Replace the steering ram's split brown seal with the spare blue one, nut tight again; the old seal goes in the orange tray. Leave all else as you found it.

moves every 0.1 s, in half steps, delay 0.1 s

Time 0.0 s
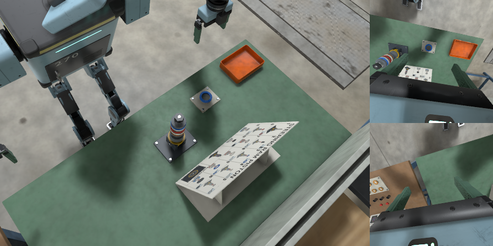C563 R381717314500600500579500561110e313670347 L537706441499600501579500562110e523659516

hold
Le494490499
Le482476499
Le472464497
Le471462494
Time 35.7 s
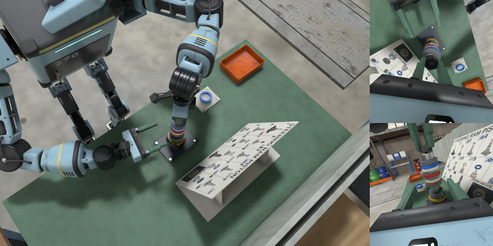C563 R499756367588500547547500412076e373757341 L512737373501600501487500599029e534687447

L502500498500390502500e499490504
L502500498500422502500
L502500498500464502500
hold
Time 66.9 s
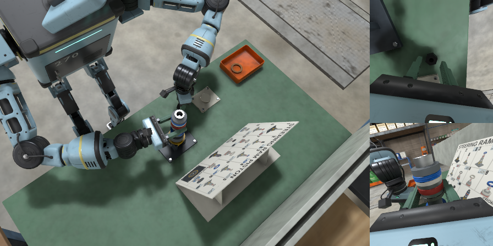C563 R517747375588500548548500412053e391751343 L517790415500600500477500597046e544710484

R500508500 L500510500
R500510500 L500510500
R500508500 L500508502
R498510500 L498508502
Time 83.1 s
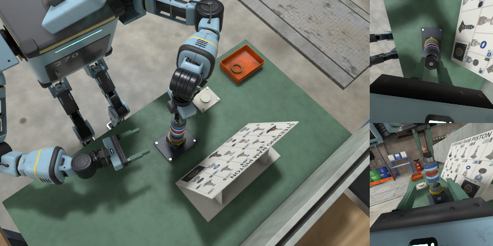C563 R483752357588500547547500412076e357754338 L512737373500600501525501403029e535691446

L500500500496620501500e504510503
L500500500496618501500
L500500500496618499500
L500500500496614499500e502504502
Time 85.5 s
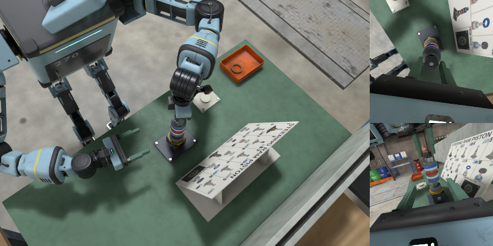C563 R483752357588500547547500412076e357754338 L512737373500600500533500406041e535691447

L500502500502380502500e500492502
L500500500500380500500
L500498500500380500500
L500500500502380502500e499488504
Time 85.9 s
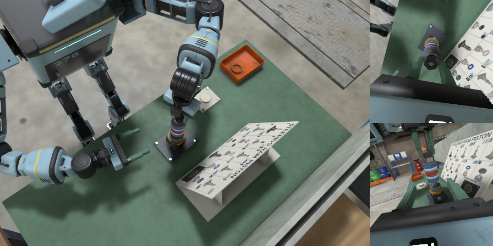C563 R483752357588500547547500412076e357754338 L512737373500600500594500467041e535690447

L500500500502378502500
L500498500502380500500
L498500500502380500500e498488502
L500500500500380502500
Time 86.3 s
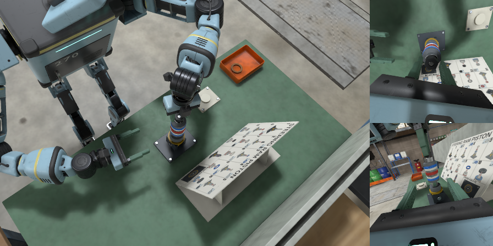C563 R483752358588500547547500412076e357754338 L512737373500600500585500552041e534687447

L500500500500378502500
L500500500502378502500e498486502
L500500500502378500500
L500500500502380500500
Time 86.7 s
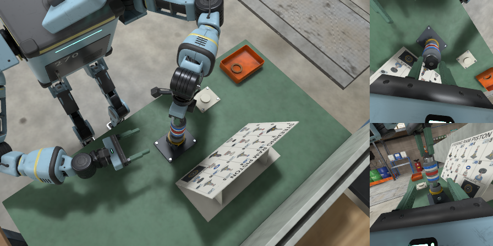C563 R483752358588500547547500412076e357754338 L512738373500600500512500599041e534685448

L498498500500384502500e498486502
L500500500500392502500
L500500500502418500500
L500502500502460500500
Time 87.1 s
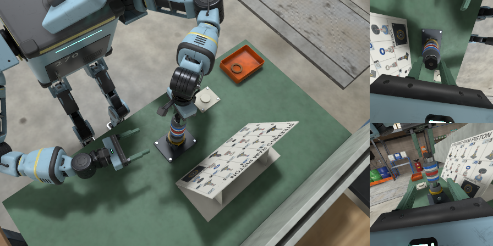C563 R483752358588500547547500412076e357754338 L512737373500600500435500576041e533682448

L500500500500490500500
hold
L500500500
L500500500500500500460
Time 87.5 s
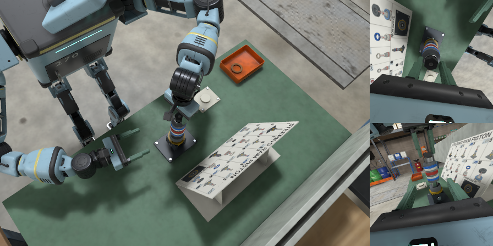C563 R483752358588500547547500412076e357754338 L512737373500600500428500569041e533682448

hold
hold
L500500500
L500500500500524500500
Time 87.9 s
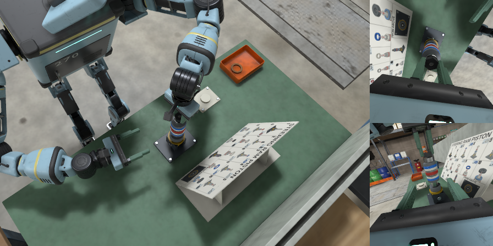C563 R483752357588500547547500412076e357754338 L512737373500600500428500569029e533682448

L500500500500564500500e502504502
L500500500498596500500
L500500500498612498500
L500500500498620498500e502512498
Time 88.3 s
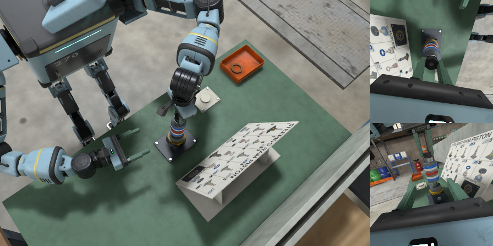C563 R483752357588500547547500412076e357754338 L512737373500600500471499596029e534685447

L500500500498620500500
L500500500496620499500e504508503
L500500500496620499500
L500500500496620499500
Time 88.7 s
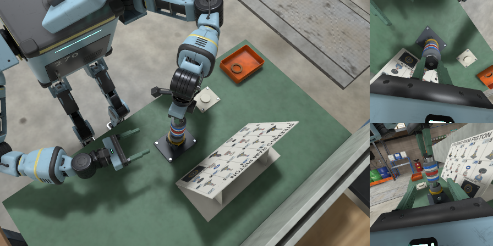C563 R483752357588500547547500412076e357754338 L512737373500600501556499583029e534687447

L500500498496622499500e504510503
L500500498496622499500
L500500498496620499500
L500500500496620499500e502506500
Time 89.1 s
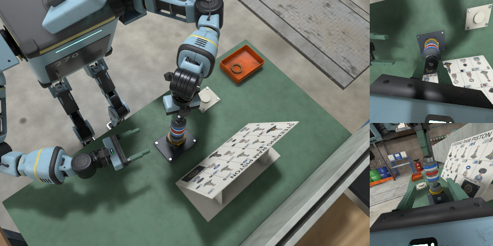C563 R483752358588500547547500412076e357754338 L512738373500600501600500507029e535689447

L500500500498620500500
L500500500498622500500
L500500500498622500500e502510500
L498500500496620499500
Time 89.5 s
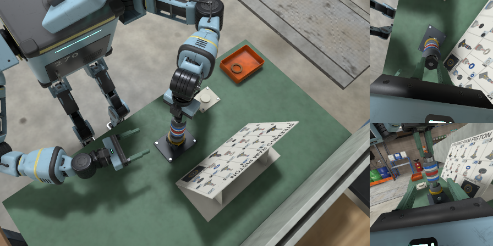C563 R483752357588500547547500412076e357754338 L512738373500600501568501427029e535691446

L498500500496620501500e502506500
L498500500496620499500
L498500500496620499500
L498500500496620499500e502504502
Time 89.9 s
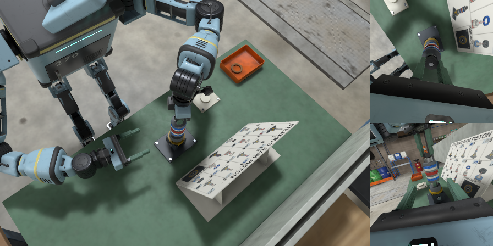C563 R483752357588500547547500412076e357754338 L512738373500600501486501401029e535693446

L498500500496618501500
L500500500498614502500
L500500502498608502500
L500500502498586502500e503502505
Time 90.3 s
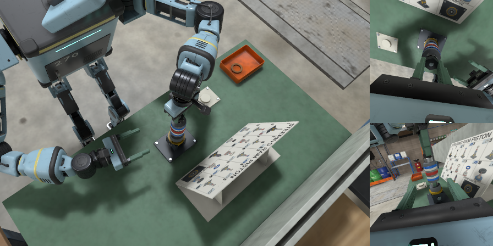C563 R483752357588500547547500412076e357754339 L512738373501600501416501446029e535695446

L500500502498544502500
hold
hold
hold
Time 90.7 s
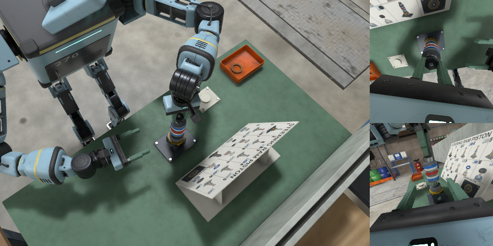C563 R483752357588500547547500412076e357754338 L512738373501600501404501473029e535694446

L500500502498498502512
hold
hold
hold
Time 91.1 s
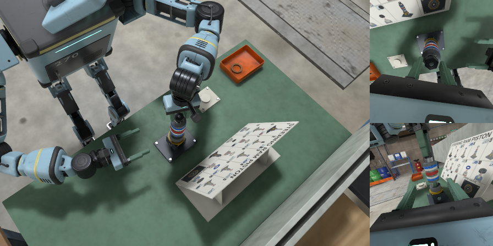C563 R483752358588500547547500412076e357754338 L512738373500600500404500472041e535694446

L500500498500482500500
L500500498502442500500
L498500500502408500500
L500500500500392500500e500492502
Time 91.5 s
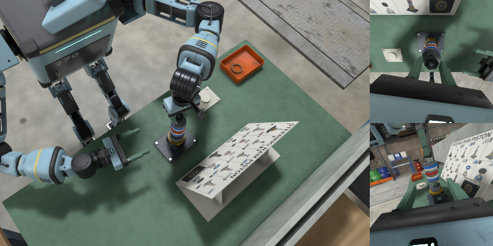C563 R483752357588500547547500412076e357754338 L512738373500600500421500438041e535694446

L500500500500386500500
L500500500502386502500
L500502500502384502500e500492502
L500500500502382500500
